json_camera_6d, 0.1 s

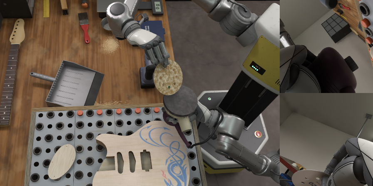R 77 -84 976, 45 86 25, 41 5 -91, 0, tips 19 44 121, 20 56 123, 7 48 68, -12 46 60. L 99 70 1105, -97 18 -18, 24 86 -45, 25, tips 14 -24 132, 24 -70 134, 6 -61 134, -10 -80 130. Camera 1342, 7 -49 -87
{"right": {"position": [0.077, -0.084, 0.976], "rotation": [0.794, -0.509, 0.332, 0.412, 0.048, -0.910], "gripper": 0.000, "thumb": [0.019, 0.044, 0.121], "index": [0.020, 0.056, 0.123], "middle": [0.007, 0.048, 0.068], "ring": [-0.012, 0.046, 0.060]}, "left": {"position": [0.099, 0.070, 1.105], "rotation": [-0.074, 0.483, 0.872, 0.242, 0.857, -0.455], "gripper": 0.025, "thumb": [0.014, -0.024, 0.132], "index": [0.024, -0.070, 0.134], "middle": [0.006, -0.061, 0.134], "ring": [-0.010, -0.080, 0.130]}}

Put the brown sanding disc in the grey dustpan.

{"right": {"position": [0.036, -0.104, 0.982], "rotation": [0.870, -0.414, 0.269, 0.345, 0.120, -0.931], "gripper": 0.000, "thumb": [0.019, 0.054, 0.118], "index": [0.021, 0.046, 0.118], "middle": [0.007, 0.048, 0.068], "ring": [-0.012, 0.046, 0.060]}, "left": {"position": [0.097, 0.068, 1.101], "rotation": [-0.077, 0.536, 0.841, 0.255, 0.826, -0.503], "gripper": 0.010, "thumb": [0.015, -0.058, 0.122], "index": [0.022, -0.048, 0.127], "middle": [0.005, -0.051, 0.130], "ring": [-0.011, -0.075, 0.130]}}
